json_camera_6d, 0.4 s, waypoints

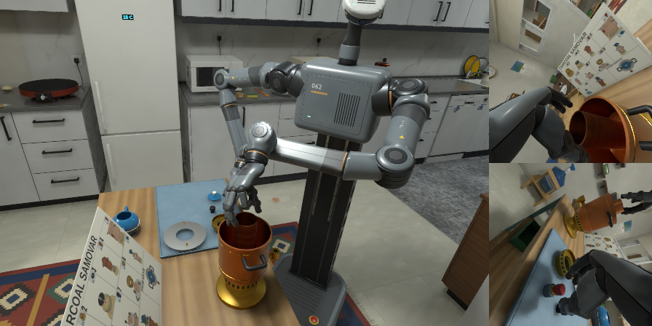R -68 156 1219, -53 79 31, 3 39 -92, 36, tips 17 21 124, 26 73 125, 6 73 125, -13 40 67. L 3 138 799, 18 98 11, 69 -21 69, 84, tips 17 4 124, 28 -97 125, 6 -97 125, -13 -41 67. Base. Camera 781, 5 -88 -47
{"right": {"position": [-0.068, 0.156, 1.219], "rotation": [0.848, 0.480, 0.225, 0.026, 0.386, -0.922], "gripper": 0.036, "thumb": [0.017, 0.021, 0.124], "index": [0.026, 0.073, 0.125], "middle": [0.006, 0.073, 0.125], "ring": [-0.013, 0.040, 0.067]}, "left": {"position": [0.003, 0.138, 0.799], "rotation": [-0.702, 0.050, 0.711, 0.689, -0.208, 0.695], "gripper": 0.084, "thumb": [0.017, 0.004, 0.124], "index": [0.028, -0.097, 0.125], "middle": [0.006, -0.097, 0.125], "ring": [-0.013, -0.041, 0.067]}, "base": [0.000, 0.000, 0.000]}

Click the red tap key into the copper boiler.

{"right": {"position": [-0.070, 0.176, 1.227], "rotation": [0.844, 0.487, 0.225, 0.019, 0.391, -0.920], "gripper": 0.036, "thumb": [0.017, 0.020, 0.124], "index": [0.026, 0.073, 0.124], "middle": [0.006, 0.074, 0.124], "ring": [-0.013, 0.040, 0.067]}, "left": {"position": [0.001, 0.163, 0.814], "rotation": [-0.698, 0.055, 0.714, 0.690, -0.215, 0.692], "gripper": 0.084, "thumb": [0.017, 0.004, 0.124], "index": [0.028, -0.098, 0.125], "middle": [0.006, -0.096, 0.125], "ring": [-0.013, -0.041, 0.067]}, "base": [0.000, 0.000, 0.000]}
